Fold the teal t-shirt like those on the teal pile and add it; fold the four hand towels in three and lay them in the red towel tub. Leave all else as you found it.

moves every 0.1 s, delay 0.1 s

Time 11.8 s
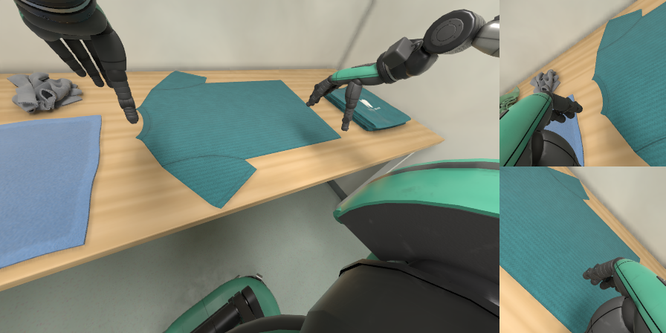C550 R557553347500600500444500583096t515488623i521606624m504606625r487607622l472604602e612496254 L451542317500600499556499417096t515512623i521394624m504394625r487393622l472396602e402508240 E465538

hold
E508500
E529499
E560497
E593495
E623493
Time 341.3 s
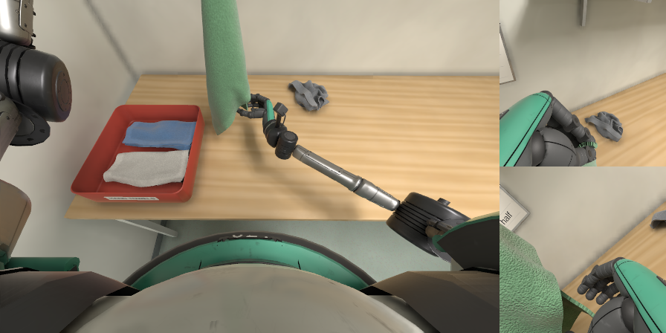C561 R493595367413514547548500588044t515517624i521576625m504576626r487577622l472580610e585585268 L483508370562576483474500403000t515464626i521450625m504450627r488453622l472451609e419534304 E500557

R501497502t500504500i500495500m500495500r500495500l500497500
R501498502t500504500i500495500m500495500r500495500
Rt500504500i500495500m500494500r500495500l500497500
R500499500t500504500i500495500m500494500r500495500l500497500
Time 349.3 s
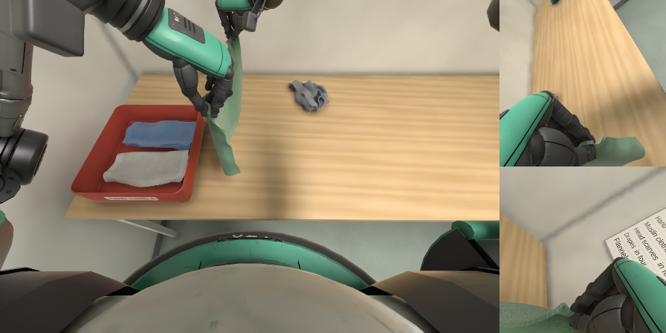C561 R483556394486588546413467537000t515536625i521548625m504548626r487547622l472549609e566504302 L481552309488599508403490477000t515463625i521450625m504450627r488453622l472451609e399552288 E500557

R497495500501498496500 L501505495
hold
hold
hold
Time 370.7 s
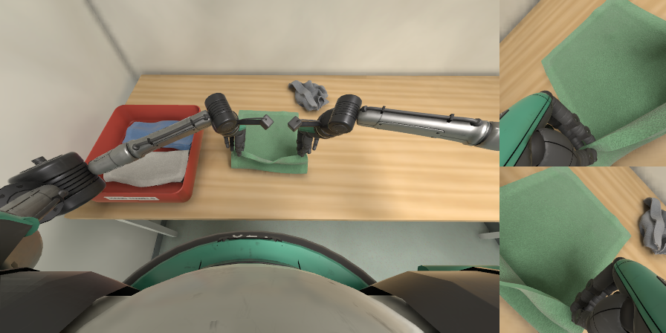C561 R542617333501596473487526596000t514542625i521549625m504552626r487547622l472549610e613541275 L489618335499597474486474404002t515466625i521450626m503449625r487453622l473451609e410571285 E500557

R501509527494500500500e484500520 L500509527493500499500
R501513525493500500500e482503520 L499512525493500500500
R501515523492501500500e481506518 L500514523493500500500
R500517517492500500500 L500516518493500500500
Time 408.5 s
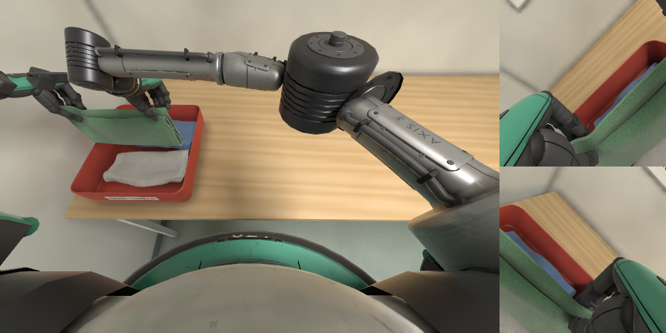C561 R431581341501600503481497598002t515532625i521549625m504550625r487547621l472549609e520533300 L381582340500600504481504402005t516470625i521450625m504450625r488453622l472451609e370519232 E500557

R501511500 L499511499
R501516499 L499515498
R500520498 L499520498
R500522497 L499522497
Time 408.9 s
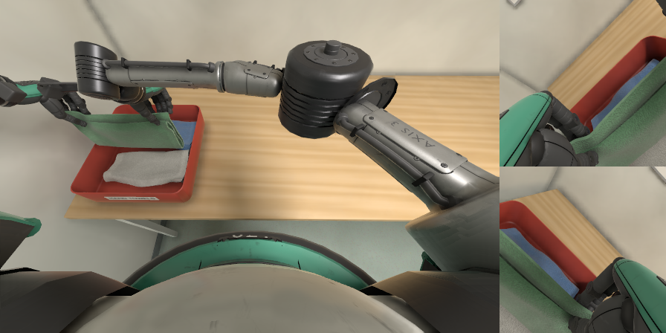C561 R431586340501600503481497598002t515532625i521549625m504550625r487547621l472549609e520535300 L381587339500600504481504402005t516470625i521450625m504450625r488453622l472451609e370519232 E500557

R501524496 L499523496
R501524496e501520496 L499523496
R501524496 L499523496
R501524495 L499523495
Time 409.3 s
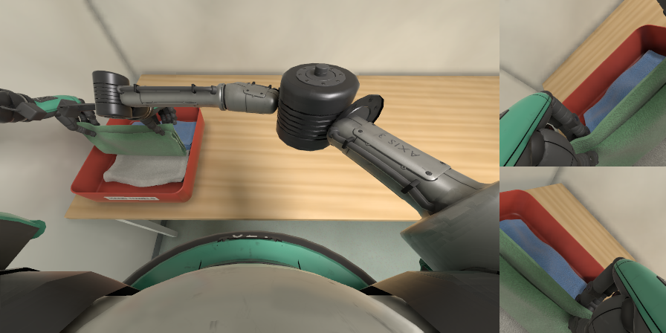C561 R431595339501600503481497598002t515532625i521549625m504550625r487547621l472549609e520541299 L381596338500600504481504402005t516470625i521450625m504450625r488453622l472451609e369521233 E500557

R501524494e501520495 L500523494
R501523493e501521495 L500522493
R502523492e502521494 L500522492
R502522490e502520493 L499521490
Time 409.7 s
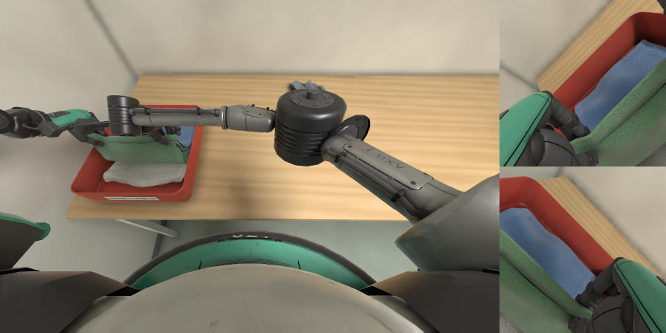C561 R431606336501600503481497598002t515532625i521549625m504550625r487547621l472549609e520550296 L381607334500600504481504402005t516470625i521450625m504450625r488453622l472451609e369522234 E500557

R501521488e501518493 L499520488
R501521487e501518493 L499520486
R502520485e502519492 L500518485
R502518484e502517492 L500517484
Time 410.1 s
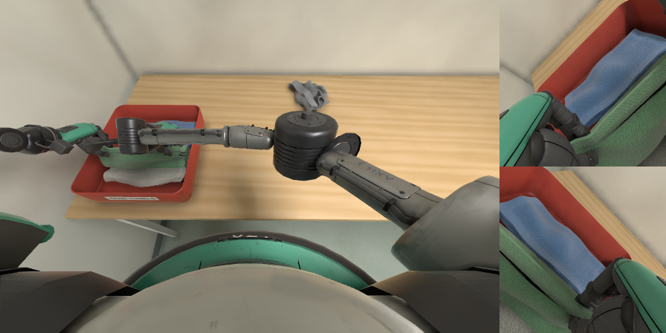C561 R430613331500600503481497598002t515532625i521549625m504550625r487547621l472549609e520556294 L381614330500600504481504402005t516470625i521450625m504450625r488453622l472451609e369522234 E500557

R502517483e502517491 L499516483
R501517482e502519490 L499516482
R501516482e502517491 L500515481
R502515482e502516491 L500514481
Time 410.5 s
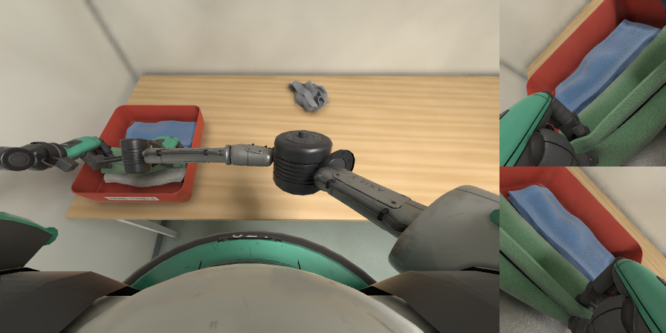C561 R430619324500600503481497598002t515532625i521549625m504550625r487547621l472549609e521563290 L381621323500600504481504402004t516469625i521450625m504450625r488453622l472451609e369520233 E500557

R502512482 L500512483
R502511484 L500510484
R501508489 L500507489
R501505493e500499501 L500505493
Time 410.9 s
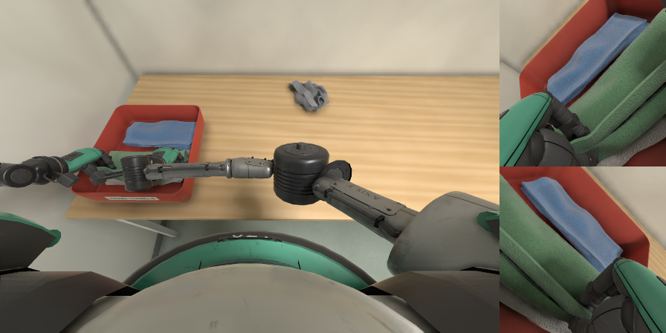C561 R430624317500600503482497598002t515532625i521549625m504550625r487547621l472549609e521568287 L381625316500600504481504402004t516469625i521450625m504450625r488453622l472451609e370519232 E500557

L500503496
R502502499
hold
hold
Rr500501500 Lt500485496i499507497m500503499l500499500
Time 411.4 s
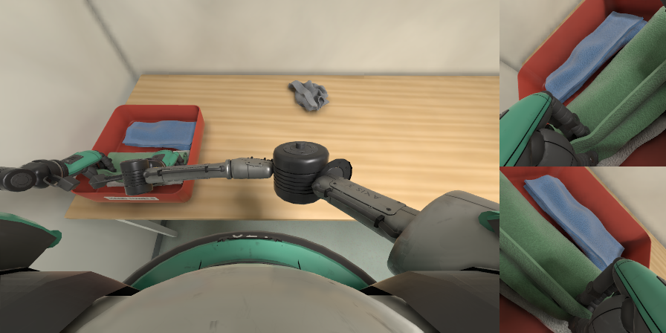C561 R430624316500600503481497598002t515532625i521549625m504550625r487547621l472549609e521567287 L381625315500600504481504402004t516469625i521450625m504450625r488453622l472451609e370518231 E500557

Rt500505498i500502500m500506501r499510502l497508502 Lt500493498i500498500m499494501r499491502l498492502
Rt500489500i500521503m500522502r499524503l497523503 L499500499t499510500i501477503m499478502r498475503l497477503
Rt500477500i500533501m500534501r498531501l500533501 Lt499521500i500470501m500467501r499469501l500465500
Rt500475500i499534499m500527500r500527499l502525499 Lt499524499i499471498m500472499r500472498l502472498
Rt500484499i499525494m501518497r502515498l502514498 Lt500515499i499478495m501480497r502484498
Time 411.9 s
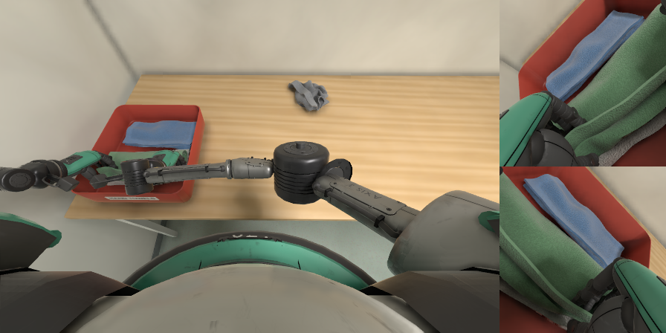C561 R431624316501600503482497598040t515518625i521571629m504575627r486573624l470576612e521567288 L380625315500600504481504402041t515482625i521426628m504424627r486427624l470423612e370518231 E500557

Rt500494499i499516494m501513496r502508498l502508498 Li499485496m501488497r501492498l502493498
Ri500507498m501510497 Li500496500m500497500l501497499
Ri500499501m500507499 Li500503501m500502501
Ri501495502r500501500 Li501505502m500504502r500499500
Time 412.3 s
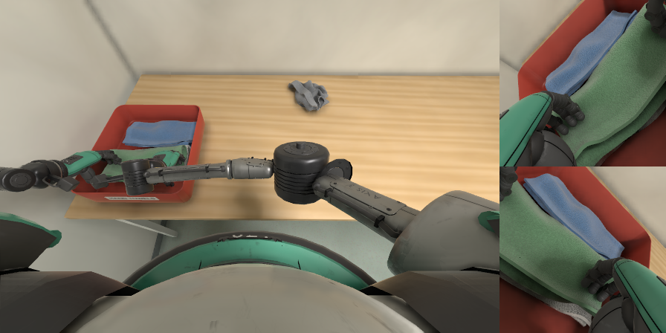C561 R431625316501600503482497598068t515508624i520591623m505591623r488585621l472587609e521567287 L380626315500600504481504402066t515492624i520410624m504411624r487415621l472412609e370518231 E500557

Ri501495502m499500501 Lm500503501
R500499500m499498501
R500498499m500497502 L501499500i500501500
Rm500496501 L501498500
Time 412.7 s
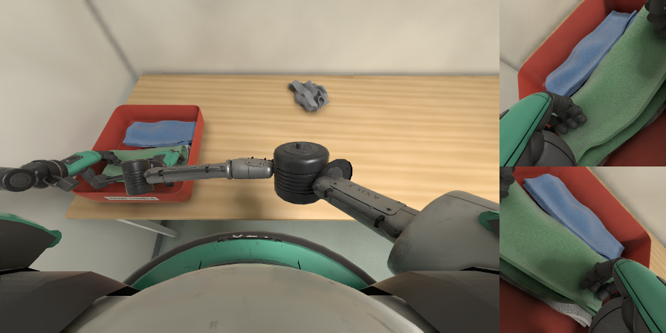C561 R431625316501600503482497598066t515508624i521586625m504591624r488586622l473587609e521567287 L380626315500600504481504402063t515492624i521414625m504414625r487414621l472412609e370518231 E500557

Rm500496501e500504497 L500498499
R500499500m500496500
R500498499 L500498499
hold
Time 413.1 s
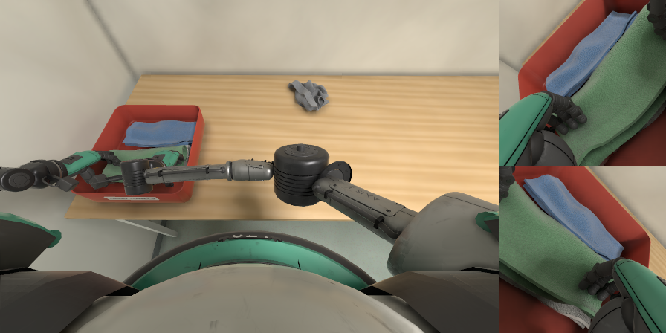C561 R431624316500600503482497598063t515508624i521585625m504587625r488586622l473587609e521568287 L381625314500600504481504402062t515492624i521415625m504414625r487414621l472412609e370518231 E500557

R500498499
L501499500
L500498499
R500499499 L500498499
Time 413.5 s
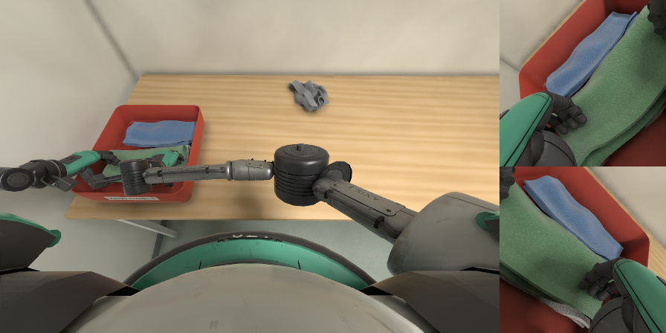C561 R431623316500600503482497598062t515508624i521585625m504585625r488586622l473587609e521568287 L381625314500600504481504402062t515492624i521415625m504414625r487414621l472412609e370518231 E500557

R500498499 L500498499
R500498499
L500499499
R501499499
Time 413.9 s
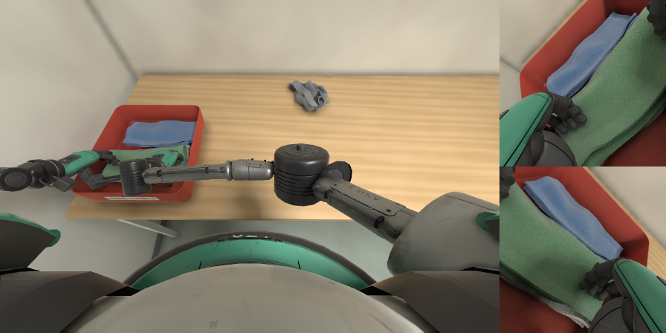C561 R431623315500600503482497598062t515508624i521585625m504585625r488586622l473587609e521568287 L381624314500600504481504402062t515492624i521415625m504415626r487414621l472412609e370517230 E500557

hold
L500499500
hold
hold
hold
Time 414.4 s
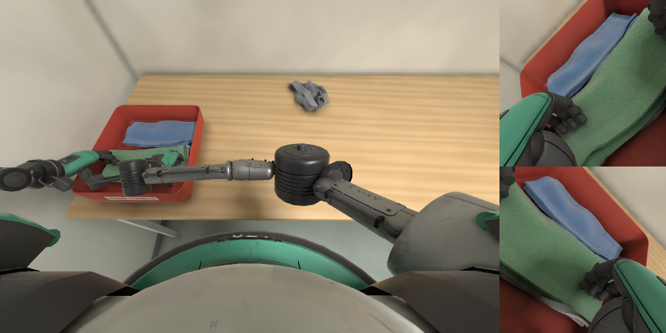C561 R431623315501600503482497598062t515508624i521585625m504585625r488586622l473587609e521568287 L381624314500600504481504402062t515492624i521415625m504415626r487414621l472412609e370517230 E500557

R500496500 L500496499
R500492500 L500492499
R500484499 L501484499
R500478499 L502478499
R501472500 L501472500
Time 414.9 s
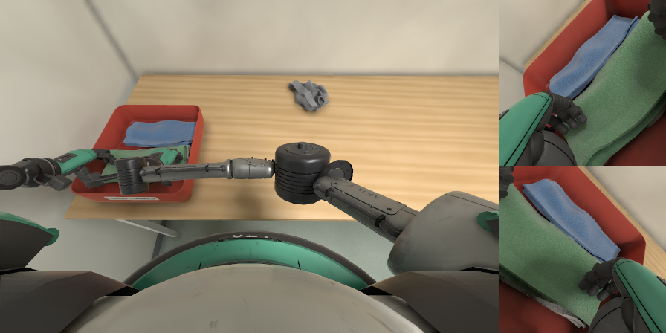C561 R431620315501600503482497598062t515508624i521585625m504585625r488586622l473587609e522567288 L381621314500600504481504402062t515492624i521415625m504415626r487414621l472412609e371515228 E500557

R501469502 L502469501
R502467506 L503467505
R503468510e503481513 L505468510
R506471514e505476516 L506470514
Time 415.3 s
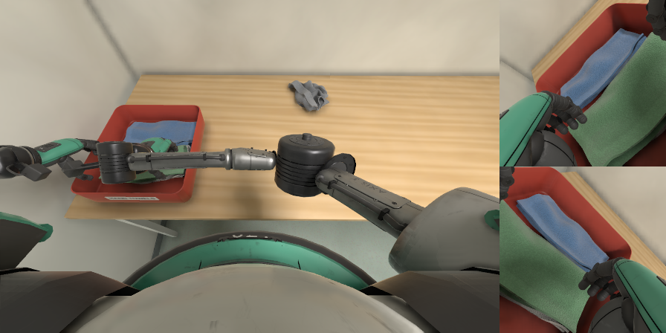C561 R431605316500600503481497598062t515508624i521585625m504585625r488586622l473587609e522562292 L381606315500600504481504402062t515492624i521415625m504415626r487414621l472412609e373508223 E500557

R508472517e507474517 L508472515
R512475517502500500500e512476516 L512476516502500500500
R516479517503500500500e516481515 L517479517504500500500e499501503
R521482518504500500500e520481515 L521482518504500500500
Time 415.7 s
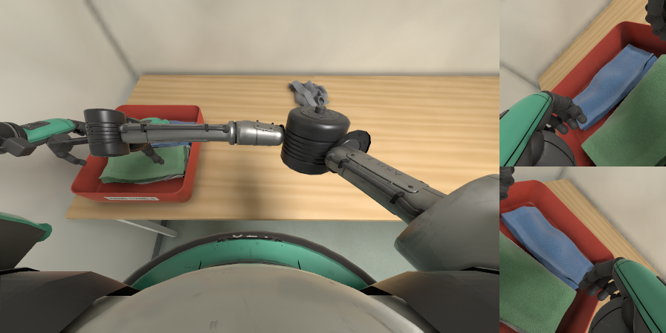C561 R435596322501600505481496598062t515508624i521585625m504585625r488586622l473587609e525554297 L385597321500600505481505402062t515492624i521415625m504415626r487414621l472412609e373507223 E500557

R523485519503500500500e523483514 L523485518503500500500
R524486519503500500500e524488511 L525487518503500500500
R525488518502500500500e524493509 L525488518503500500500
R525488518502500500500 L526488518
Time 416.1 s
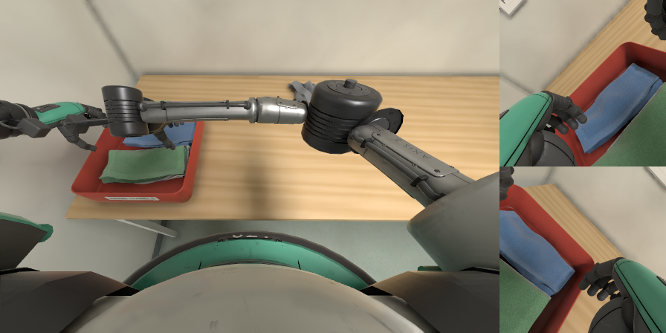C561 R445589331500599510481490598062t515508624i521585625m504585625r488586622l473587609e537547304 L395590329499599510481510402062t515492624i521415625m504415626r487414621l472412609e372511227 E500557

R525489518502500500500 L525489518502500499500
R523490516502500500500 L522490516503500500500
R520492514 L520492513
R514494510501500500500 L514493510
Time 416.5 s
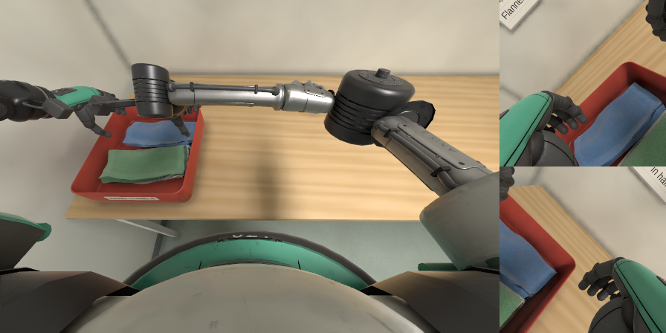C561 R454584337500599513481488597062t515508624i521585625m504585625r488586622l473587609e545546305 L404586336500599513481513403062t515492624i521415625m504415626r487414621l472412609e370515231 E500557

R508496506 L509496506
R503498502 L503498503501500500500
hold
R500500500 L500500499
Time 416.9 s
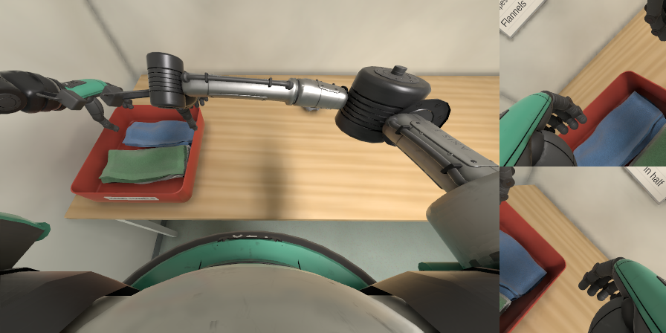C561 R458583340500599513481487597062t515508624i521585625m504585625r488586622l473587609e549545306 L408584339499599514481514403062t515492624i521415625m504415626r487414621l472412609e370519234 E500557

hold
hold
hold
R505500501501500500500t500507500i500494500m500495500r500494500l500495500 L501499500500500499500t500494500i500505500m500505500r500505500l500505500
R512500502t500511500i500489500m500489500r500489500l500489500 L503498501
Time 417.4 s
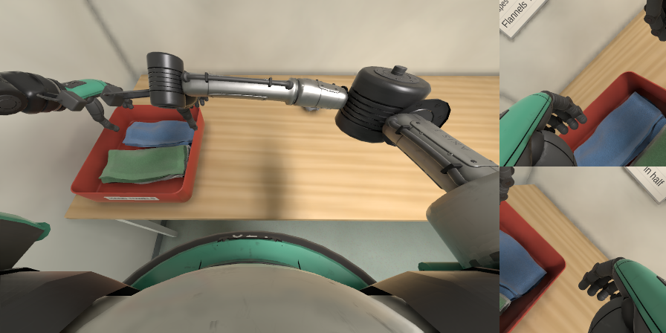C561 R458583340500599513481487597062t515508624i521585625m504585625r488586622l473587609e549545306 L408584339499599514481514403062t515492624i521415625m504415626r487414621l472412609e370519233 E500557

R523500505502500499500t500505500i500498500m500499500r500495500l500495500 L507496502500500498500i500505500m500505500r500505500l500504500
R532499507503499499500i500499500m500499500l500501500e531497500 L511495502500500497500t500496500m500501500
R541500509505499500500t500503500i500497500m500496500r500497500l500498500e541496498 L514495503500500497500t500499500m500501500
R546500510505499500500m500495500e546498494 L515494503500500497500t500497500i500502500m500502500
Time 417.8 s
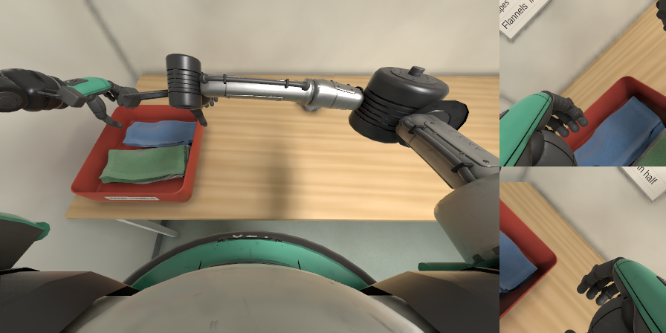C561 R467583342501599516481484597050t515515624i521580625m504581625r488579622l473581609e557545306 L411583340503599514481514403051t515486624i521420625m504420626r487420621l472418609e370520234 E500557

R548501511505499500500m500495500e547499490 L516494503500500496500t500501500i500501500m500501500
R548500512505499500500t500503500m500500501r500499500e547498487 L517494504501500495500i499500500
R548502511505499499500t500501500m500499500e545498484 L518495504501499495500i500499500
R548502512505499499500t500503500i500498500e544497481 L518495504500499496500
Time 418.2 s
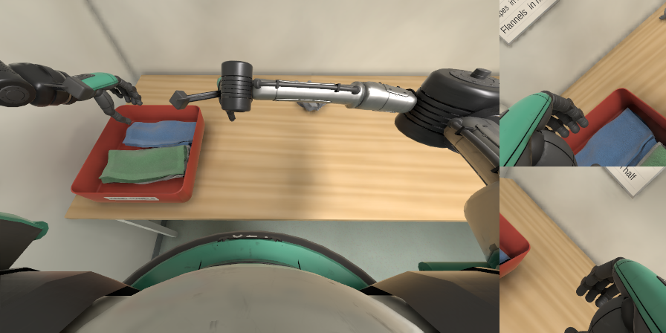C561 R486583347500597524479476595041t515519624i521575625m504575625r488575622l473577609e577544302 L418580341508599515482516403049t515485624i521421625m504421626r487420621l472418609e369522237 E500557

R547501513505499499500t500499500i500499500e542496478 L519494504500500496500
R547502513506499499500t500499500e540496476 L520495504500500495500
R547502513506499500500 L521495504501500495500
R548503513506499500500 L522496504500500495500
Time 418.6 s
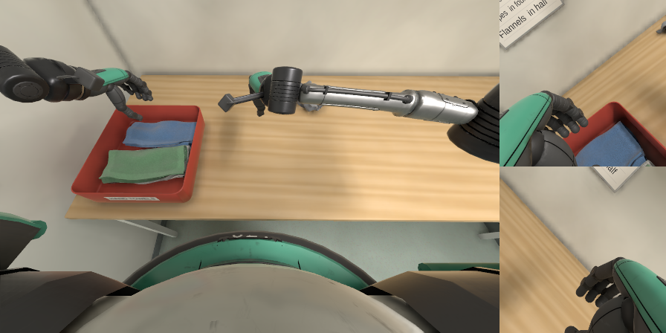C561 R508584353501594533477468592040t515519624i521574625m504575625r488575622l473577609e599543290 L427578343515598515484517403050t515486624i521421625m504421626r487420621l472418609e369528242 E500557

R547503514506499500500 L522496505500499495500
R546505515506499499500 L523497505501499495500
R546507515507499499500e524495472 L523498505501500495500
R546509515507500500500 L523499505500500494500
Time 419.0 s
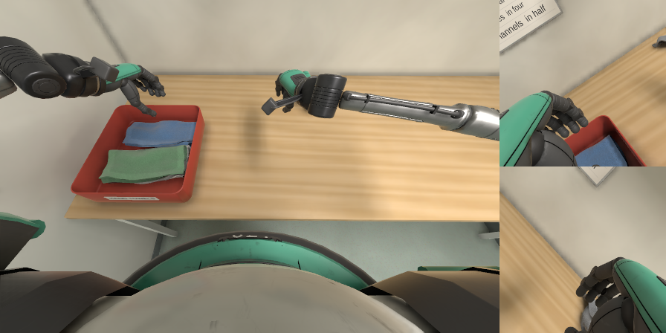C561 R525585359501592540476461589040t515519624i521574625m504575625r488575622l473577609e608542280 L436577345521596516486519403050t515486624i521421625m504421626r487420621l472418609e370532246 E500557

R546511515506500500500 L523499505500500494500
R545513516506500500500 L525499506500500494500
R544514516507500500500 L527500506500499494500
R542517517508499500500 L529501507500499493500
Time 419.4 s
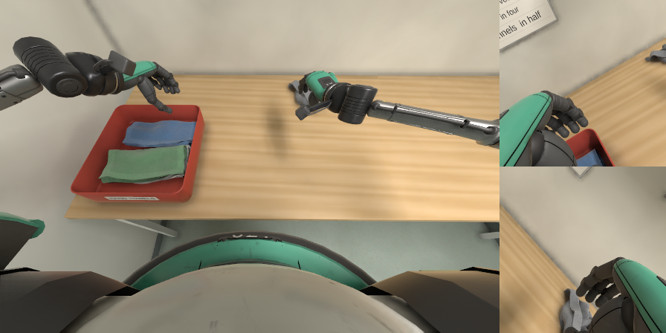C561 R545589366501587549475453585040t515519624i521574625m504575625r488575622l473577609e616541269 L446576347529594516488520403050t515486624i521421625m504421626r487420621l472418609e372539252 E500557

R539519518508499499500 L534502508500500492500
R536520519508500499500 L540503509500500491500
R531521519507500500500e498510499 L544504510500499490500e519525526
R526521519505500500500 L546505510500499490500
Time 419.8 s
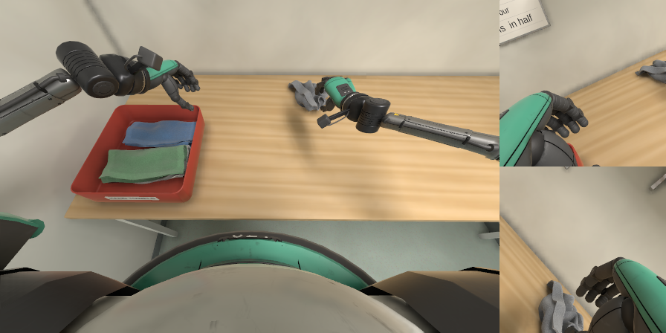C561 R561596374501581558474444579040t515519624i521574625m504575625r488575622l473577609e618544264 L461577350540591516491521403050t515486624i521421625m504421626r487420621l472418609e377548261 E500557

R521520517505500500500 L546505510500499490500
R517520515505500500500 L545508509500499490500
R511518512504500500500 L541507508500500491500
R507515509503500500500 L536507507500500492500
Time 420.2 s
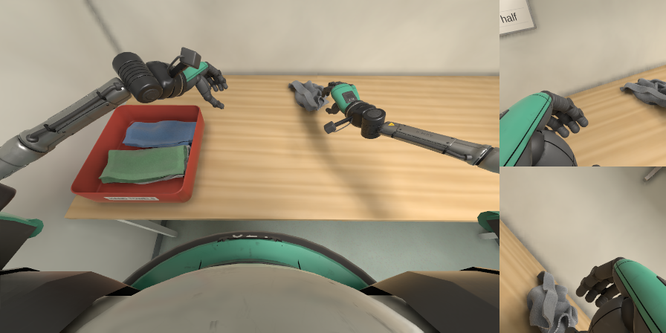C561 R571606382500576564474438574040t515519624i521574625m504575625r488575622l473577609e615552265 L483580355553583516496521402050t515486624i521421625m504421626r487420621l472418609e390562273 E500557

R504510506 L525505505500499495500
R501506503502500500500 L515503503500499497500
R500502502 L507501501
R499501500
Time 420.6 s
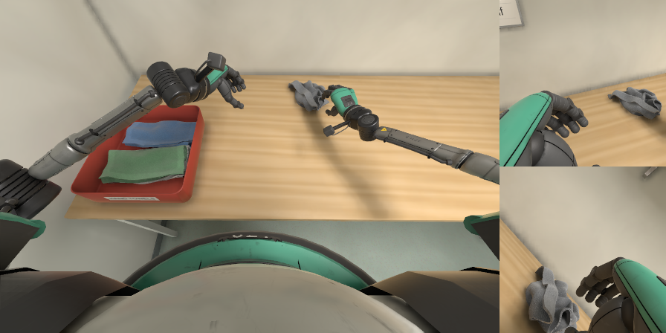C561 R573610385500575567474436572040t515519624i521574625m504575625r488575622l473577609e613555266 L493582357559580516497521402050t515486624i521421625m504421626r487420621l472418609e396567276 E500557

hold
hold
R500501501
R499502502
R497505503
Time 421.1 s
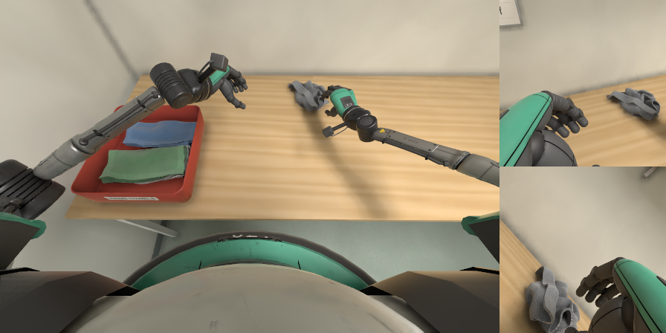C561 R572611385500574567474436572040t515519624i521574625m504575625r488575622l473577609e613556266 L493582357559579516498521402050t515486624i521421625m504421626r487420621l472418609e396567276 E500557

R497508505501501499500
R496511507
R495512508501500500500
R495512508e490509508
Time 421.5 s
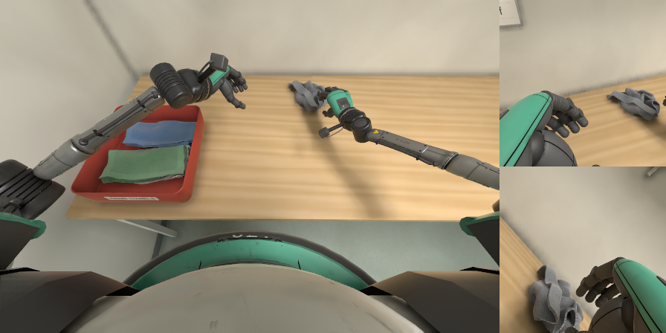C561 R571614388501574568474435571040t515519624i521574625m504575625r488575622l473577609e610560269 L493582357559579516498521402050t515486624i521421625m504421626r487420621l472418609e396567276 E500557

R496511508502500500500e490508508
R496510509
R495511509502500500500
R495508511
